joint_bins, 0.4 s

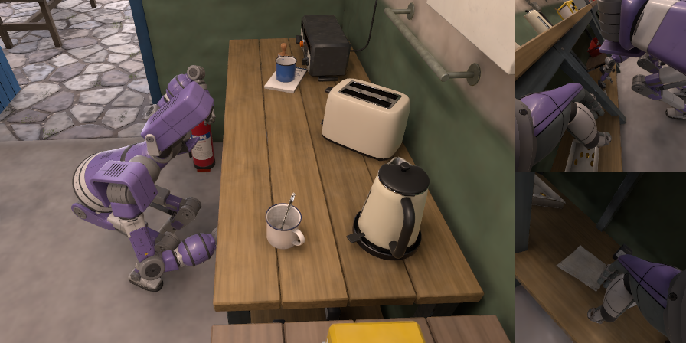R joints 58 17 -46 100 10 -55 15, 527 17 295, 5 3 -100, 82 57 6, 52, tips 15 14 124, 21 80 126, 4 80 125, -13 81 122. L joints 163 147 -68 122 129 -115 -52, 167 434 685, -1 0 -100, -70 71 0, 36, tips 15 -21 124, 21 -72 125, 4 -72 125, -12 -72 122. Torso joints 21. Camera 905 -933 1691, -25 71 -66, 95 32 -2

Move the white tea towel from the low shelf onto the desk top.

153 92 123 58 125 155 123 138 128 128 128 128 128 128 128 128 128 128 128 128 128 128 128 128 128 128 128 96 128 128 128 128 128 128 128 128 128 128 128 128 128
